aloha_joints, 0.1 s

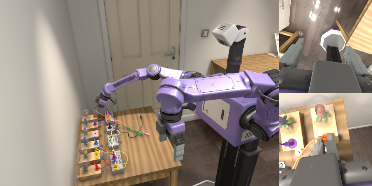R joints 106 53 38 49 -38 -41 0, 678 -589 69, 56 -8 -82, -15 -99 0, 10. L joints 158 16 19 73 14 -109 48, 531 249 382, 0 0 -100, 0 -100 0, 94. Torso joints 759. Base. Camera 798 718 882, -30 -83 -47, -93 36 -6
[2.754, 0.275, 0.340, 1.280, 0.239, -1.901, 0.841, 1.00, 1.848, 0.917, 0.667, 0.848, -0.666, -0.709, 0.005, 0.11, 0.759, 0.000, 0.000, 0.000]

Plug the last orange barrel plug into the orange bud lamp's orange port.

[2.754, 0.275, 0.340, 1.280, 0.239, -1.901, 0.841, 1.00, 1.837, 0.912, 0.672, 0.840, -0.660, -0.709, 0.000, 0.00, 0.759, 0.000, 0.000, 0.000]
